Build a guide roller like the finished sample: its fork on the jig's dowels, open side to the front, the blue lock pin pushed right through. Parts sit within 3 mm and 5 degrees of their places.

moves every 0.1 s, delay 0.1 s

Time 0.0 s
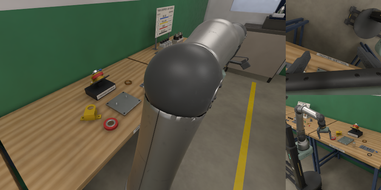C539 R567593362493599510484509402110e517532285 E446538

hold
B500499496
B500495485
B500489470
B500484457
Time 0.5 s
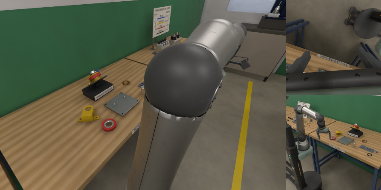C539 R567593363493599510484509402110e516532285 E446538

B501479445
B502476437
B503474431
B505474428
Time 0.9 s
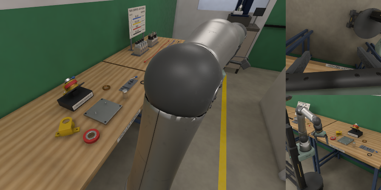C539 R567593362492599510484509402110e515532284 E446538

B506475429
B506476433
B507479440
B508483450
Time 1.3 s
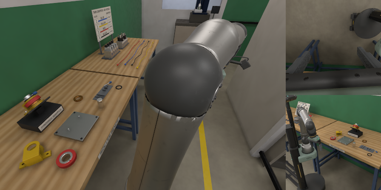C539 R567593362492599510484509402110e516532284 E446538

B506488462
B503492476
B501497490
hold
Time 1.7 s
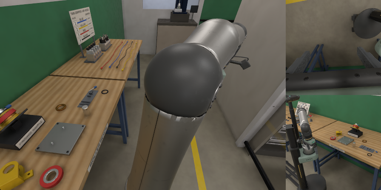C539 R567593362492599510484509402110e516532285 E446538

hold
hold
hold
hold
hold
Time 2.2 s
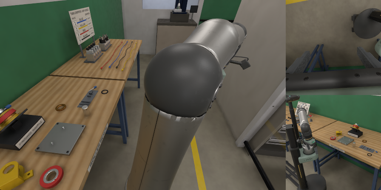C539 R567593362493599510484509402110e517532285 E446538

E508501
E532503
E564506
E595509
E611510
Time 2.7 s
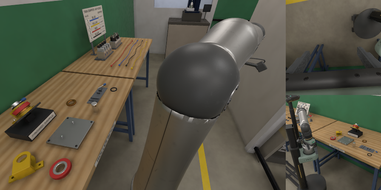C540 R583593354494599511472509404110e523531283 E453539

E610510
E589508
E556505
hold
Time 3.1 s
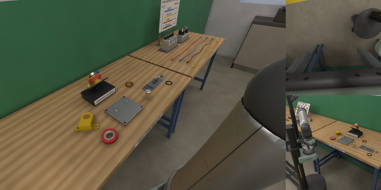C542 R632592306499599512433509427110e547530269 E479541

hold
hold
hold
hold
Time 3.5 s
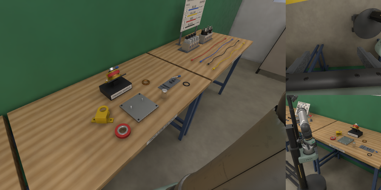C543 R639592294500599513426509433110e551530265 E485542

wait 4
Re499500505
hold
Re499500506
hold
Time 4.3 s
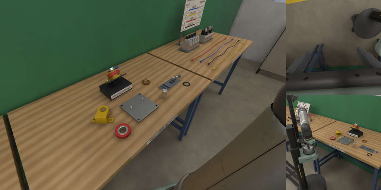C543 R639592294500599512426509433110e551530266 E485542

hold
Re499500505
hold
Re499500506
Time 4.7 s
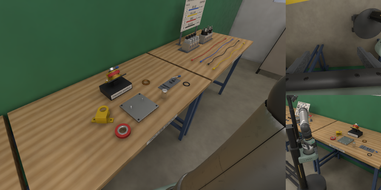C543 R639592294501599513426509433110e551530268 E485542

R498501500500499500500
R493501503500494499500
R486502504499488498500
R477504508499482498500
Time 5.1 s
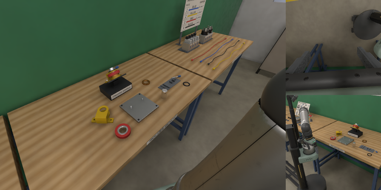C543 R637592294501599512431509429110e549530269 E485542

R470506512499476498500
R465506512499471497500
R462506514499469497500
R461507515499468497500
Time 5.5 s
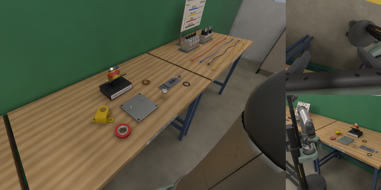C543 R623595299500599511463510408110e540529262 E485542

R461508515499468497500
R460507514499468497500
R461506514499468497500
R461507515499468497500
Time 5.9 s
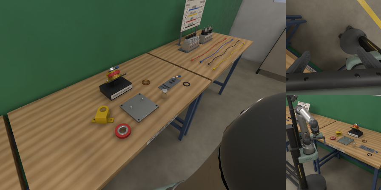C543 R606598306501600510512510401110e530529253 E485542

R461507514498468498500e491504479
R461507514498468498500
R461507514499468498500
R461507515499468498500
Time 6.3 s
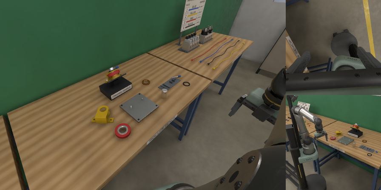C543 R589601312501600507558506419110e526530244 E485542

R461507514499468498500
R461507514499468499500
R461507514499468499500
R461508515499468499500
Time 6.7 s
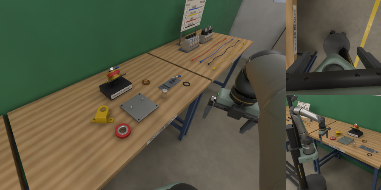C543 R571604318500600506590502457110e525532238 E485542

R461507515499468499500
R461507514499468499500
R461507514499468499500
R461507515499468499500
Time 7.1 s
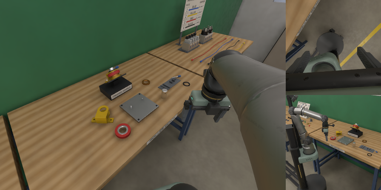C543 R554608324500600504600499505110e528532236 E485542

R461507515499468499500
R461508514499468499500
R461507514499468500500
R461507515499468500500
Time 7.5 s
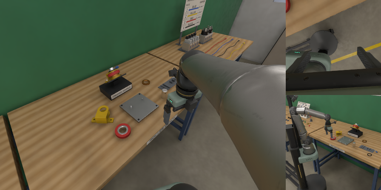C543 R536611330501600502585498552110e532531240 E485542

R461507515499468500500
R461507514499468500500
R461507514500468500500
R461507515500468500500
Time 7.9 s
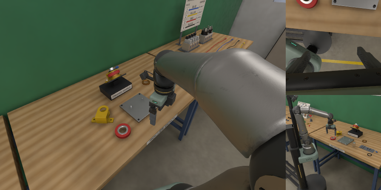C543 R519614336501600501550499587110e534529249 E485542

R461507515499468500500
R461508515499468501500
R461508514499468501500
R461507514499468500500
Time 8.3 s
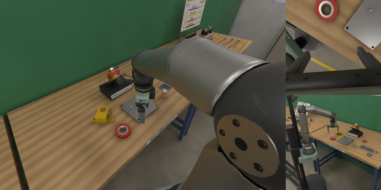C543 R502617343500600500503500600110e532528262 E485542

R461507514499468501500
R461507514499468501500
R462507514499468501500
R461508515499468501500
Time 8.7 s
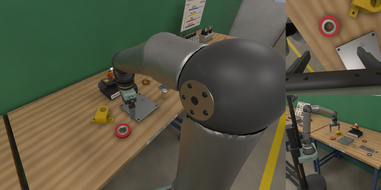C543 R484620349501600498454502589110e527530275 E485542

R461507515500468501500
R461507514500468502500
R461507514499468502500
R461508515499468502500
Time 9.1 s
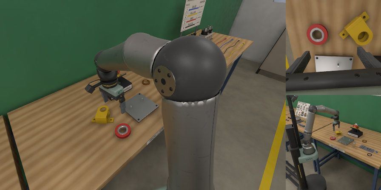C543 R467623355500600496417502556110e520533288 E485542

R462507514499469502500
R466506512500472502500
R472505510500477501500
R480504507500484501500
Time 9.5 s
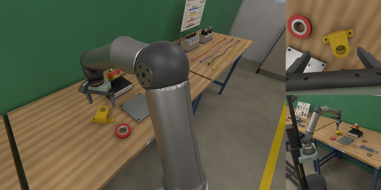C543 R451626361500600495401501514110e513540301 E485542

R487503505500490501500
hold
hold
hold
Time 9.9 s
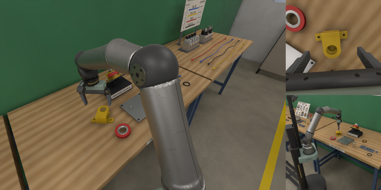C543 R446628362500600495400500501110e509543306 E485542

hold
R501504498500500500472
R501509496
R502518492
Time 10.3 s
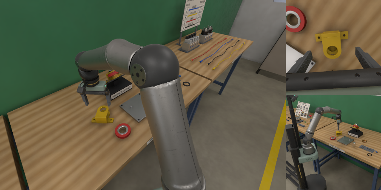C543 R447629362500600495400500502086e509543306 E485542

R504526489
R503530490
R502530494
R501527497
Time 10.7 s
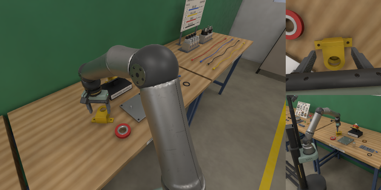C543 R448640358500600495400500502082e509543306 E485542

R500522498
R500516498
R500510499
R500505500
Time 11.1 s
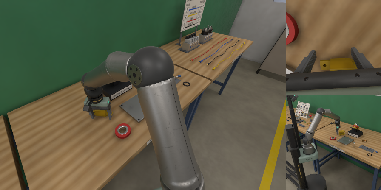C543 R448649357500600495400500502082e508545309 E485542

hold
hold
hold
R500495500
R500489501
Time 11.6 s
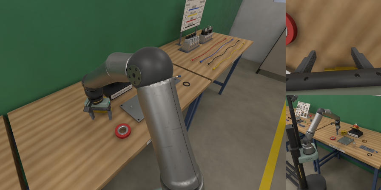C543 R448650357500600495400500502082e507545309 E485542

R499480506
R497474512500501500500
R493476521500502500500
R490483529500503500500
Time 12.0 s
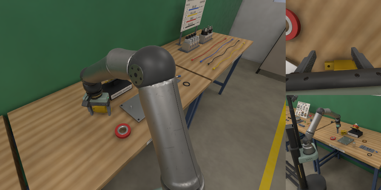C543 R447642360500600495400500502082e508544308 E485542

R490492533500503500500
R491498530500503500500
R493501522500503500500
R496501514
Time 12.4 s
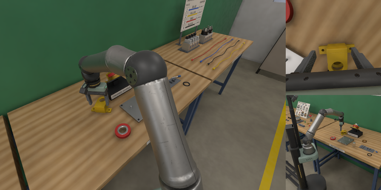C543 R443637373500600495400500507082e505551315 E485542

R498500506
hold
hold
hold
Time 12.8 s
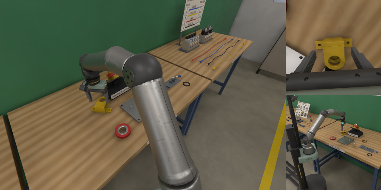C543 R442637376500600495400500508082e503553318 E485542

R500507500
R500514499
R500522499
R499526499
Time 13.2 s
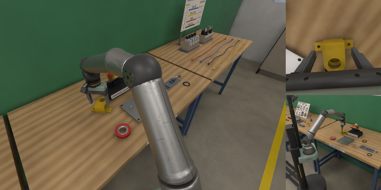C543 R442641376500600495400500508082e503554318 E485542

R499522499
R500514499
R501506499
R500502500
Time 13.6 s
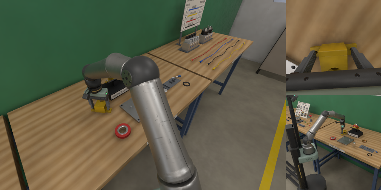C543 R442650375500600495400500508082e502556321 E485542

hold
hold
R500500500500500501460
R500500500500500501460
R500500500500500500460
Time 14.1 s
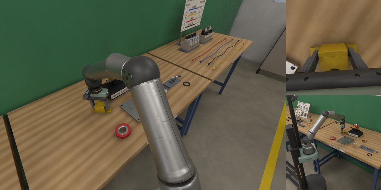C543 R442650375499600495400499508057e502556321 E485542

R500499500500500500490
R500499500500500500490
R500499500500500500490
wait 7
R499499500
hold
hold
R500492500
R501484500500501500500
R503470501500505500500
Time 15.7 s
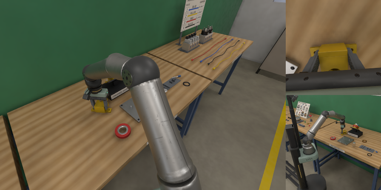C543 R442649375499600494400500508058e502556320 E485542

R508459502501510499500
R516461504501519499500
R523471505501528499500
R526483506501531499500
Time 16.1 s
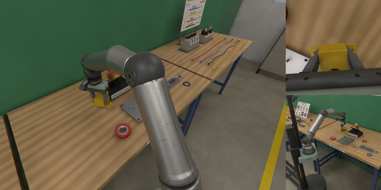C543 R445635376499600495403500525058e505551316 E485542

R525490505502532499500
R525494505502532499500
R526496505501531499500
R526497505501531500500
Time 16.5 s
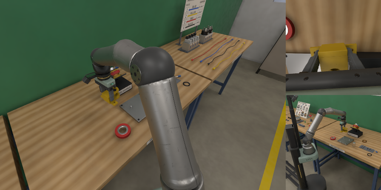C543 R456631379498600497426501567058e509546311 E485542

R526498505501531500500
R525497505501532499500
R525497506501532499500
R525497505501531500500
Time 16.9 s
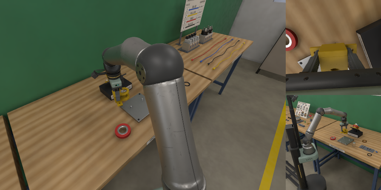C543 R468631381498600499467500594058e512543308 E485542

R526498504500531500500
R526498505500532500500
R526498505501532500500
R526500505501532500500
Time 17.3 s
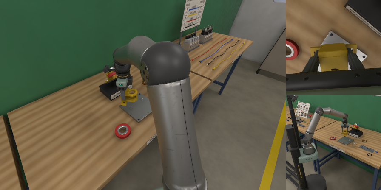C543 R479631384497600501515499599058e515541305 E485542

R525502505500531501500
R523508504500528501500
R521513504500525501500
R513514502500516500500
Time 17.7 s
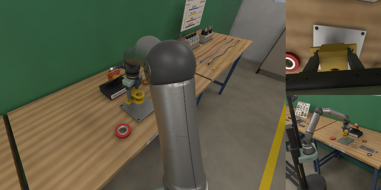C543 R490634386496600504558499581058e516540304 E485542

R505511501500506500500
R501505499
R501500499499500499500
hold
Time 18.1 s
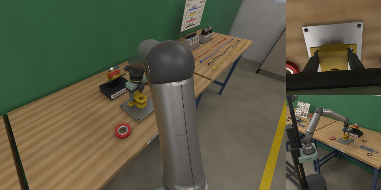C543 R493639387496600504570500572058e517541305 E485542

hold
R500497500500500500500
hold
R500499500
R500501500
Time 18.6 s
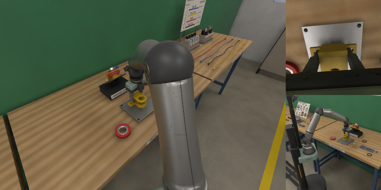C543 R493639387497600504570500571058e516541306 E485542

R500502500
R500502501
R500502501
R500502501
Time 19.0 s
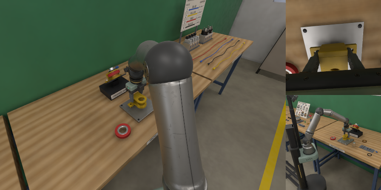C543 R493641387497600504570500571058e516542307 E485542

R500502500
R500502499
R500504499
R500506500
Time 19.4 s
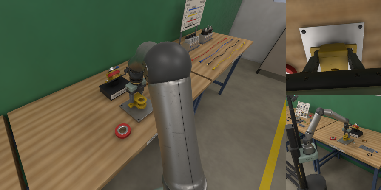C543 R493642388497600504570499572058e516542307 E485542

R499504501
R499502500500500500500
R499502500
R500502500
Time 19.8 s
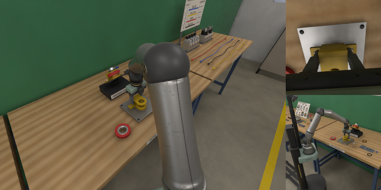C543 R493645387497600504570500571058e515543309 E485542

R500501501
hold
hold
R499498500
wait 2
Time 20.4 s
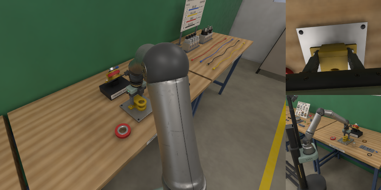C543 R493646387497600504570500571058e515543309 E485542

hold
hold
hold
R500498500
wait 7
R500500500500500500526
hold
hold
hold
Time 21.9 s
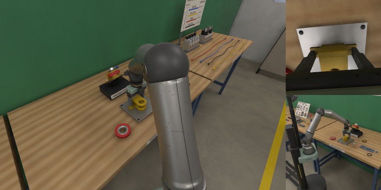C543 R493646387497600504570500571084e515543309 E485542

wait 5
R501501500
hold
hold
R500499500500500500504
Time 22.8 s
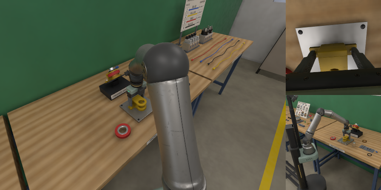C543 R493647387497600504570500571084e515543309 E485542

R499494500
R499486500500500500497
R500473501501500500500
R502463505502501501500
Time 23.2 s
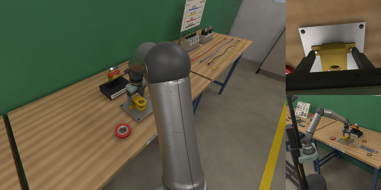C543 R493642387497600504570500571085e516542308 E485542

R506461514507503504500
R510466525511505506500
R513477530513505508500
R513488532514505509500
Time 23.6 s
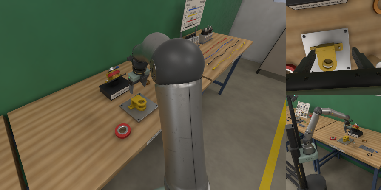C543 R496626395490598516574496567085e519539303 E485542

R514495532515506509500
R513497533515506510500
R514498532515506510500
R514499532514505510500
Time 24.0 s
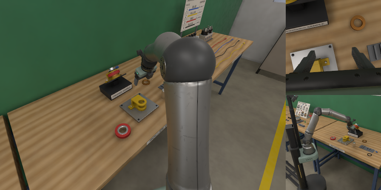C543 R502624410479590538580494559085e524538303 E485542

R514498532514505511500
R514499533515505512500
R514503532514505511500
R513510532513504511500
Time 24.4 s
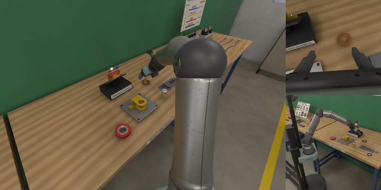C543 R508624424469575558585496552085e532540308 E485542

R511521528512503510500
R509531523510503508500
R504536514506502505500
R501535507
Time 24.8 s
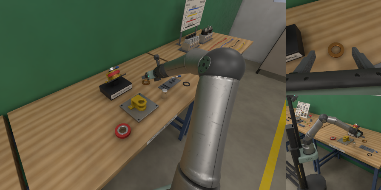C543 R512634435463561570588499547085e551549318 E485542

R498527503
R498518502
R499509500
hold
